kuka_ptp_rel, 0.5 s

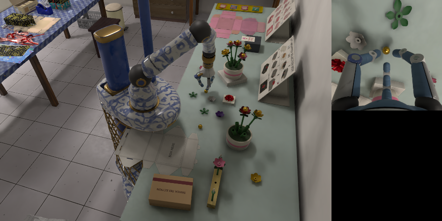R joints -55 52 39 106 -50 40 -21, 101 450 55, 0 0 -100, -82 57 0, 32, tips 0 -24 147, 21 12 147, -21 12 146. Torso joints 593. Base. Camera 887 -537 1085, -55 45 -70, 67 74 -5

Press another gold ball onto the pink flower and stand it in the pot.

GRIP(136.8)
SET_thumb({thumb_x 0.0, thumb_y -54.4, thumb_z 1.7})
SET_index({index_x 47.4, index_y 28.0, index_z 0.6})
SET_middle({middle_x -48.5, middle_y 28.3, middle_z 1.0})
